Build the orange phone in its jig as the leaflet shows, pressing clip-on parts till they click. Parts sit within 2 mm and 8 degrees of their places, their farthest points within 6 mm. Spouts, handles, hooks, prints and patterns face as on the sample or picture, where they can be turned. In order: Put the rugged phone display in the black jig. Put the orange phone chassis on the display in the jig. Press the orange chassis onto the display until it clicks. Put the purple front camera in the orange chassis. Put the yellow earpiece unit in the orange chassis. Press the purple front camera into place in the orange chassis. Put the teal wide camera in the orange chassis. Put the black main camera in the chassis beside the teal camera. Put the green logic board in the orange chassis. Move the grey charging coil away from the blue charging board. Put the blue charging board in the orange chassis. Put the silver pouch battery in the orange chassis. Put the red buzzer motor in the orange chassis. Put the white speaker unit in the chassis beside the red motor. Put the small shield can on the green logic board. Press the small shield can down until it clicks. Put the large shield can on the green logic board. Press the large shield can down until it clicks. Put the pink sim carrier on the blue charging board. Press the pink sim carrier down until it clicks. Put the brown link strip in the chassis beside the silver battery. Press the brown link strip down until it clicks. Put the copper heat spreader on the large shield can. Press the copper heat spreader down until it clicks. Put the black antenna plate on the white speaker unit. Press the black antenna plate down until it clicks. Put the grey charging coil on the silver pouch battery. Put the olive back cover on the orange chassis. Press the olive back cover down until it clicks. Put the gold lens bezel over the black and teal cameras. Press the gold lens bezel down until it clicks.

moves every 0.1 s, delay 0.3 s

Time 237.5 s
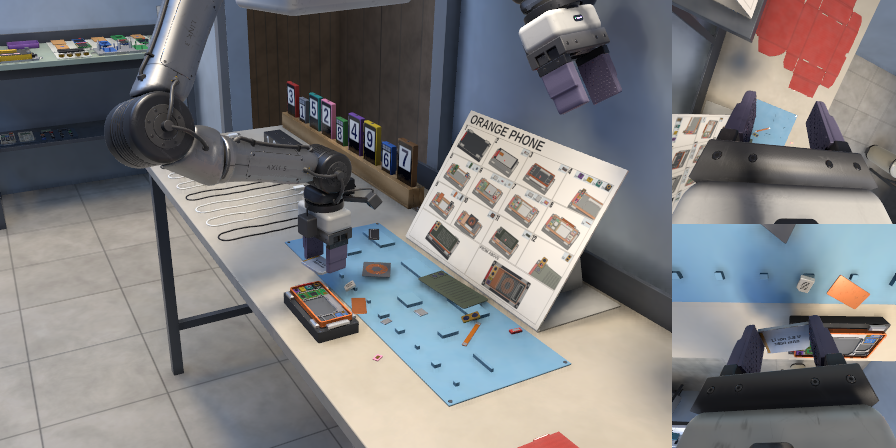C524 R496648534500600502555501417057e433568493 L578553459536583457423501437063e599522551

R501506479499504500500
R500506491500502500500
R500506497
R500504500
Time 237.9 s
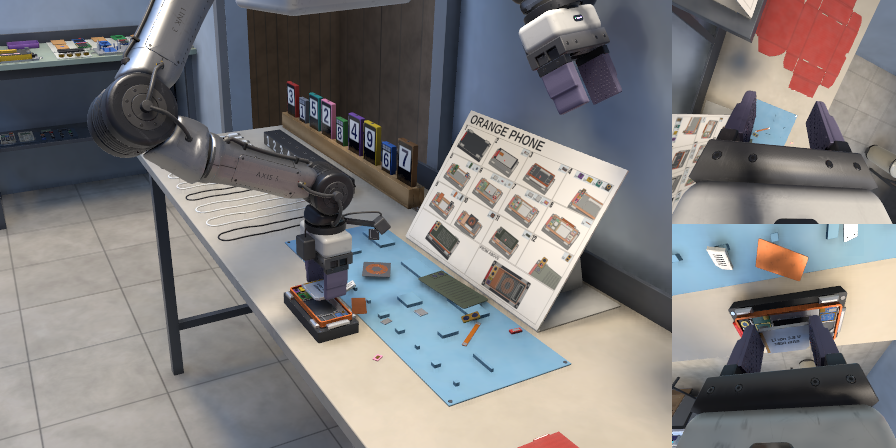C524 R497650516500600500544500410057e431564489 L578553459536583457423501437063e599522551

R500502501
R500501500
R500501500
hold
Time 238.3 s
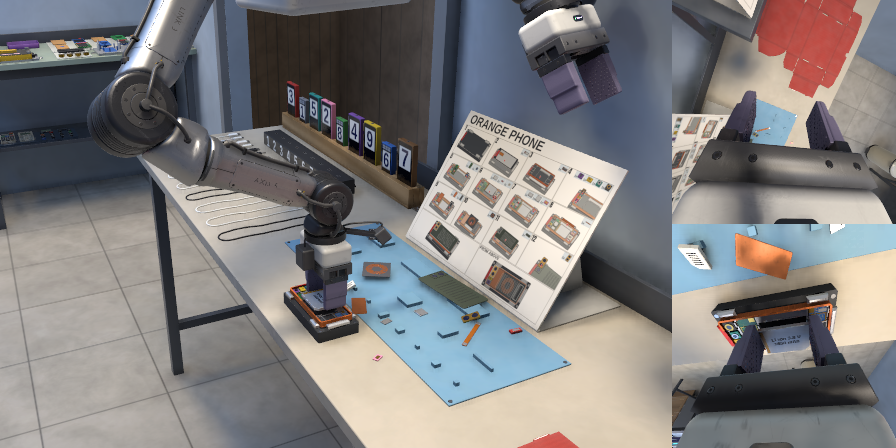C524 R497652515500600500543500410057e431565489 L578553459536583457423501437063e599522551

hold
hold
R500501500
R500502500
R500504500
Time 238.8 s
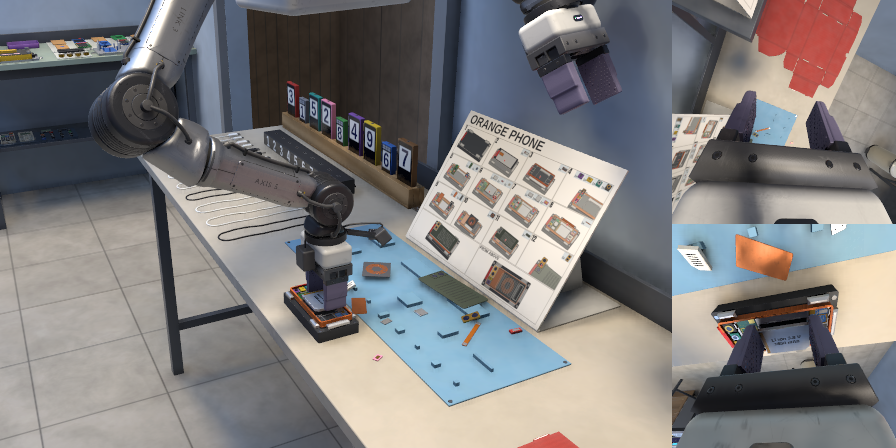C524 R497652515500600500543500410057e431565489 L578553459536583457423501437063e599522551

R500505500
hold
R500502500
hold
